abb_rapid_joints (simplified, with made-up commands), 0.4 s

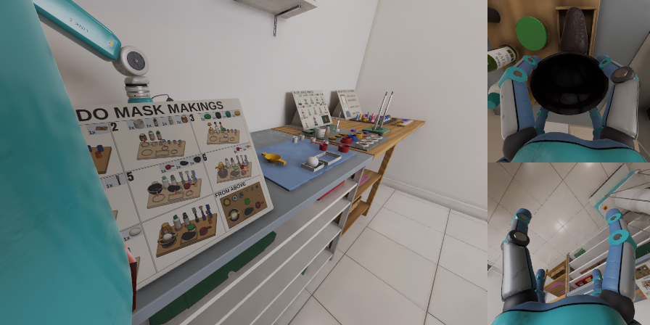R joints 87 87 -62 105 -71 103 130, 411 -388 349, 0 0 -100, 1 100 0, 126, tips 0 -73 123, 72 0 123, 0 72 123, -72 0 123. L joints 64 122 -99 103 -70 55 -49, 234 654 138, 1 0 -100, 81 -58 1, 100, tips 0 59 124, 56 0 123, 0 -55 123, -56 0 124. Torso joints 427. Base. Head 50 25. Camera 136 71 292, 58 69 -42, 76 -64 0
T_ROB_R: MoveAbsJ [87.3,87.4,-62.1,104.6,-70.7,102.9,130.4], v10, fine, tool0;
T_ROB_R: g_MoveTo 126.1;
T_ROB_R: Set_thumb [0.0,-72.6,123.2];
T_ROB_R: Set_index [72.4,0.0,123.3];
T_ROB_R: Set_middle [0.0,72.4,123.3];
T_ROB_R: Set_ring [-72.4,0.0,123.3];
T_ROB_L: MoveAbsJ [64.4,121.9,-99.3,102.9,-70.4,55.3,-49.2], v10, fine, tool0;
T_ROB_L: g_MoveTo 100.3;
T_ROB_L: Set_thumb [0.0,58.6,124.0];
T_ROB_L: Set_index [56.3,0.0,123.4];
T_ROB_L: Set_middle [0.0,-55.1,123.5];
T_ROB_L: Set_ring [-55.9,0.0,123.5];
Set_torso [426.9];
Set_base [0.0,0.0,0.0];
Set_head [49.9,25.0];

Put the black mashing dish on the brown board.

T_ROB_R: MoveAbsJ [87.2,87.2,-62.2,104.3,-70.8,102.9,130.2], v200, fine, tool0;
T_ROB_R: Set_thumb [0.0,-72.5,123.2];
T_ROB_R: Set_middle [0.0,72.3,123.3];
T_ROB_R: Set_ring [-72.3,0.0,123.3];
T_ROB_L: MoveAbsJ [64.4,121.6,-99.1,102.8,-70.5,55.6,-49.0], v200, fine, tool0;
T_ROB_L: g_MoveTo 85.4;
T_ROB_L: Set_thumb [0.0,45.4,125.0];
T_ROB_L: Set_index [29.3,-1.0,121.4];
T_ROB_L: Set_middle [0.0,-29.2,121.4];
T_ROB_L: Set_ring [-28.9,-1.0,121.5];
Set_base [-68.0,-0.2,0.6];
